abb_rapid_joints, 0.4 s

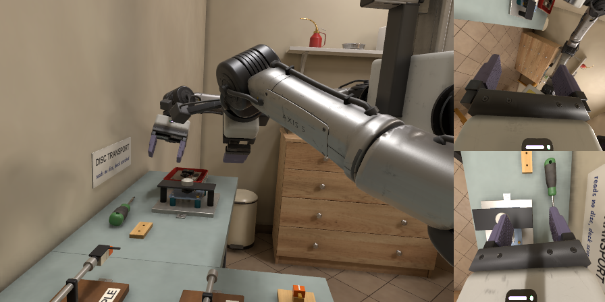R joints 80 42 -78 85 -77 63 -51, 625 -164 148, 16 58 -80, 99 -6 16, 66. L joints 73 52 -61 114 115 -61 -124, 474 126 258, 1 -82 -58, 0 -58 82, 94. Torso joints 254. Base. Camera 544 753 350, -9 -98 -20, -100 8 5
T_ROB_R: MoveAbsJ [80.1,41.8,-78.5,85.3,-76.8,63.2,-51.5], vmax, fine, tool0;
T_ROB_R: g_MoveTo 66.1;
T_ROB_L: MoveAbsJ [73.4,52.5,-60.8,114.1,115.4,-61.0,-123.6], vmax, fine, tool0;
T_ROB_L: g_MoveTo 94.0;
Set_torso [254.1];
Set_base [0.0,0.0,0.0];

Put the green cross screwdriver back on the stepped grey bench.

T_ROB_R: MoveAbsJ [79.6,56.8,-76.2,102.4,-75.0,64.3,-48.4], vmax, fine, tool0;
T_ROB_R: g_MoveTo 93.6;
Set_base [0.0,0.1,0.0];
